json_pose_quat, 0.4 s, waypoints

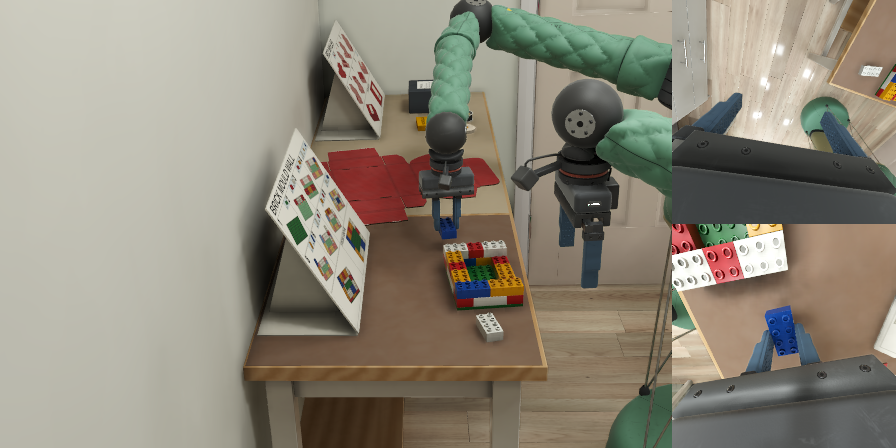R 664 -35 60, 0 0 -100, 100 8 0, 30. L 561 612 312, 0 0 -100, 0 -100 0, 110. Camera 871 1673 894, 2 -90 -43, -100 1 -6
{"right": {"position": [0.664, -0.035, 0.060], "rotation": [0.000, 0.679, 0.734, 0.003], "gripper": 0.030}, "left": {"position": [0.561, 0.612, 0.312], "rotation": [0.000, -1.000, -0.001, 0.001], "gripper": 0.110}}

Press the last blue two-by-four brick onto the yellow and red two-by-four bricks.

{"right": {"position": [0.591, 0.067, 0.079], "rotation": [0.001, 0.696, 0.718, -0.001], "gripper": 0.000}, "left": {"position": [0.562, 0.612, 0.311], "rotation": [0.001, -1.000, 0.000, 0.000]}}
